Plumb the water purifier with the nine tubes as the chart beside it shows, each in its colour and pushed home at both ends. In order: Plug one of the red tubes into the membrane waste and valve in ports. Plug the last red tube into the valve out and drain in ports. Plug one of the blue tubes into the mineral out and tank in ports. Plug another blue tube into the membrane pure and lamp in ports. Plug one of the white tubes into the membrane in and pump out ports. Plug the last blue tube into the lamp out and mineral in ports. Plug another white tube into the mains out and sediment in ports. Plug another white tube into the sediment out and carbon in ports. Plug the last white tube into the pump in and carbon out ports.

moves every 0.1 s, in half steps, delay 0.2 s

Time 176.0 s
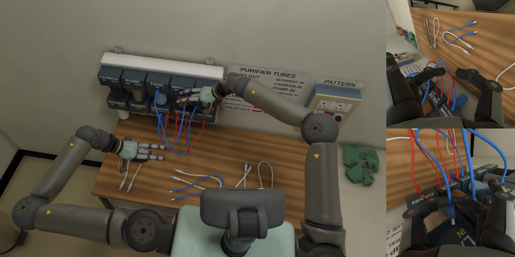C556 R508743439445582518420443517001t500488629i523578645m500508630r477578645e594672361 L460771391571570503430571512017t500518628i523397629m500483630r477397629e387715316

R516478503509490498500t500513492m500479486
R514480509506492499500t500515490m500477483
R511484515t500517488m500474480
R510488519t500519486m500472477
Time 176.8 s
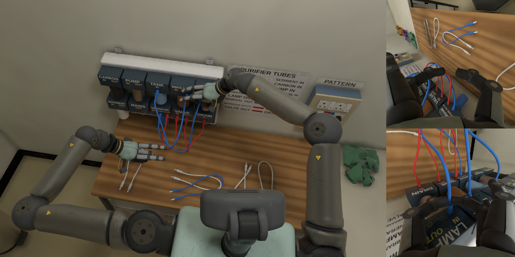C556 R511738439445582517418443507001t500488629i523578645m500507630r477578645e594669359 L460771391571570503430571512017t500518628i523397629m500483630r477397629e387715316

R506498520
R505502526
R506502530
R510498533
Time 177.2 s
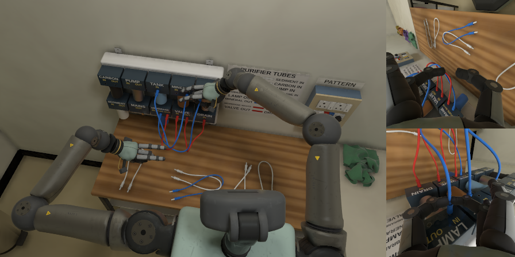C556 R511738440445582517418443507001t500488628i523578645m500507630r477578645e593670359 L460771391571570503430571512017t500518628i523397629m500483630r477397629e387715317

R510494529
R514488532
R517486534
R519484535
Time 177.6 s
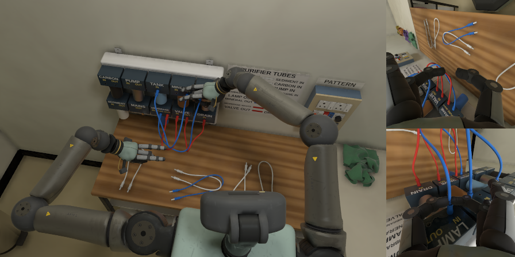C556 R511739441445582517418443507001t500488628i523578645m500507630r477578645e592671360 L460771390571570503430571512017t500518628i523397629m500483630r477397629e387715317

R517484536
R516486532
R508492512
R502498492
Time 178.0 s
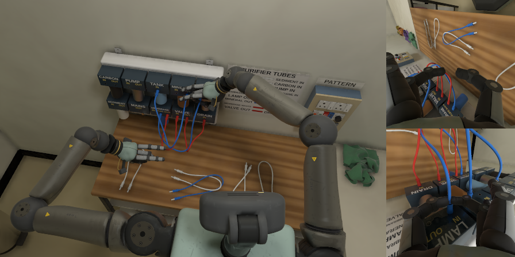C556 R511738441445582516418444507001t500488629i523578645m500507630r477578645e592671360 L460771390571570503430571512017t500518628i523397629m500483630r477397629e387715317

R500498490
R502498490
hold
hold
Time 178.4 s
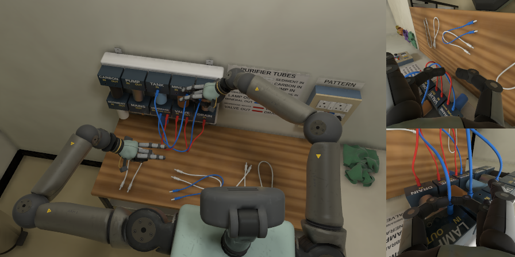C556 R511739440445581518418443508000t500489629i523578645m500507630r477578645e595670359 L460771392571570502430571512017t500518628i523397629m500483630r477397629e387715317

hold
hold
R503496495
hold
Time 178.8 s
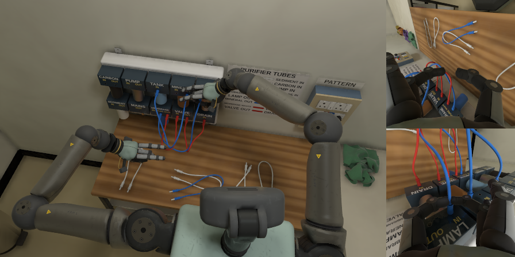C556 R511739440445582518418443507000t500489629i523578645m500507630r477578645e595669359 L460771391571570503430571512017t500518628i523397629m500483630r477397629e387715316

hold
R501498494
Rt500520485
Rt500517488i500504498m500475480r500504498
Rt500507495i500514492m500490492r500513493
Rt500497499i500518489m500504499r500519489
Rt500495500m500508500
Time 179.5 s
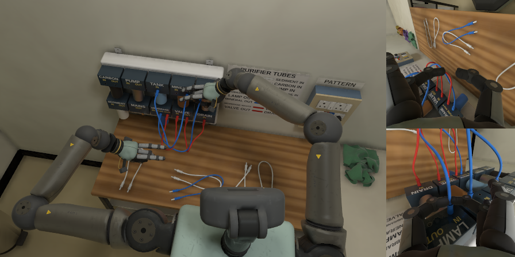C556 R511739440445582518418443507001t500489629i523579645m500507630r477579645e595670359 L460771391571570503430571512017t500518628i523397629m500483630r477397629e387715316

Ri500512492m500508500r500512491
Rt500496501i500508494r500508493
Rt500499500i500506495m500502500
R503496496t500499500r500503498
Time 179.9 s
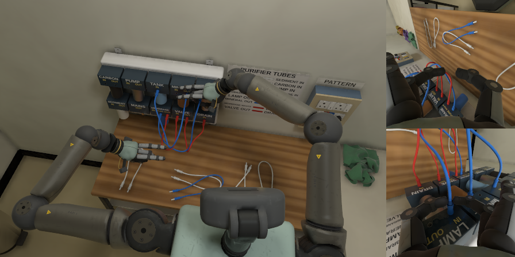C556 R511739440445582518418443507011t500485629i523597634m500513630r477597634e595669359 L460771391571570503430571512017t500518628i523397629m500483630r477397629e387715316

R513482488t500498500m500501500
R525462479
R538440465
R550426457
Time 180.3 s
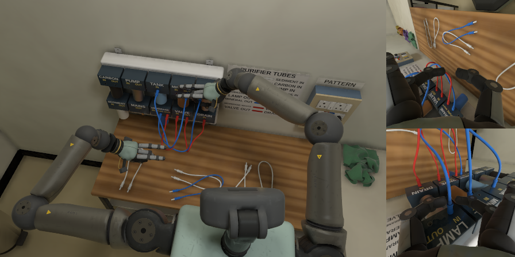C556 R512737439445582518418443507015t500483629i523602629m500516630r477603629e596668358 L460771391571570503430571512017t500518628i523397629m500483630r477397629e387715316

R560432449
R567452443498502498500e555458452
R575478442499502494500
R580498441500502492500
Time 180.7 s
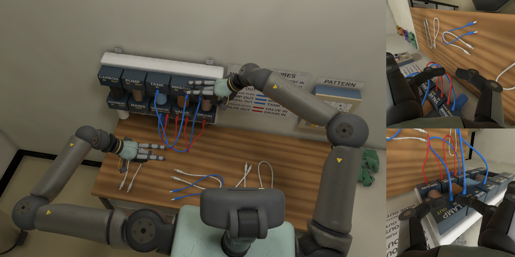C556 R522724431445581518418443507017t500482629i523603629m500517630r477603629e607659350 L460771391571570503430571512017t500518628i523397629m500483630r477397629e387715316

R584512440497502493500
R584516440497502493500e559488451
R582514440498502491500e552486448
R580512439498502491500e555496450
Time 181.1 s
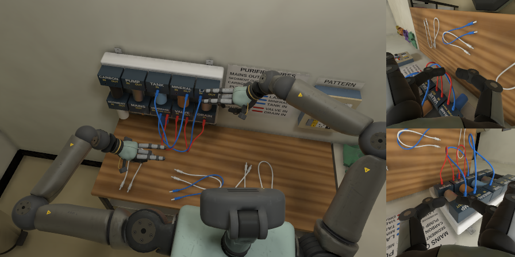C556 R539722418449584519416447509017t500482629i523603629m500517630r477603629e622653339 L460771391571570503430571512017t500518628i523397629m500483630r477397629e387715316

R583514438500502492500e565510454
R582516440500502492500e568524457
R582516442497502493500e562526456
R584514442497502493500e561530453
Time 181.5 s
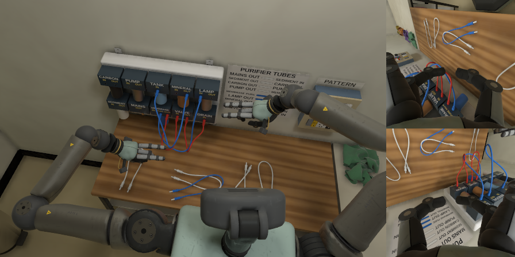C556 R557726405454587520413452511017t500482629i523603629m500517630r477603629e636653327 L460771391571570503430571512017t500518628i523397629m500483630r477397629e387715316

R584514440498502491500e557530451
R582514440498502491500e557538451
R580514439500502492500e555546452
R580514441500502492500e551548451
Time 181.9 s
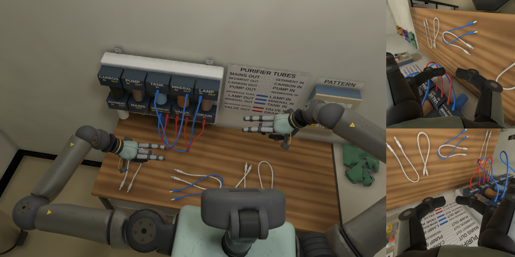C556 R575730393459589519411456513017t500482629i523603629m500517630r477603629e651660315 L460771391571570503430571512017t500518628i523397629m500483630r477397629e387715316

R568512451497502493500e537538461
R546508467499502494500e520520472
R526504481499502496500
hold
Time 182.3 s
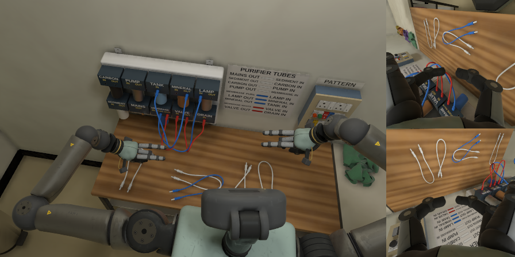C556 R592733381464591520409461514017t500482629i523603629m500517630r477603629e663670304 L460771391571570503430571512017t500518628i523397629m500483630r477397629e387715316

hold
R500498498
hold
hold
